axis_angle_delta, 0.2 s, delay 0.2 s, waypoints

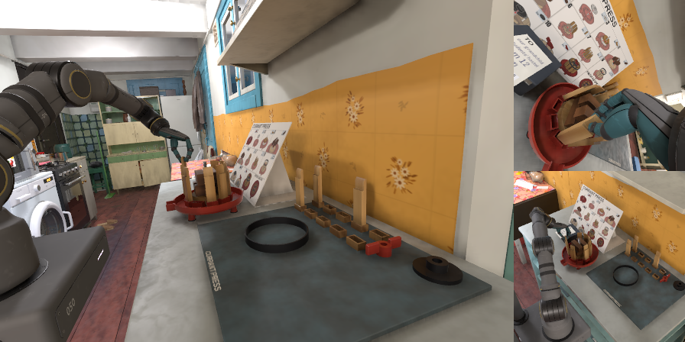R 371 416 172, 3 -28 -96, 95 -29 12, 4, tips 13 32 104, 18 48 105, 4 49 105. Base. Camera 356 -433 282, 29 93 -20, 95 -31 -8

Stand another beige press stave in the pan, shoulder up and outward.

position: 0.3 -0.2 -0.8; rotation: -0.91 0.30 0.29 1.7; gripper: 0.0; thumb: 0.1 1.0 -0.4; index: 0.0 -0.7 -0.2; middle: 0.0 -0.4 -0.2
base: 0.0 -0.1 0.0
